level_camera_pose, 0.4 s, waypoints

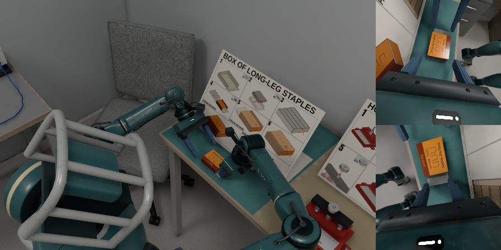R 134 1048 772, -24 93 27, 76 0 65, 46. L 56 1040 861, 48 68 -55, -75 0 -66, 75. Base. Camera 1076, 0 73 68, 100 0 0
R534762443476593527576500565046 L514760465548568445425500434075 B500500500

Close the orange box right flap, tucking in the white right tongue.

R535762441493599509576500565042 L518764461554556437425499434075
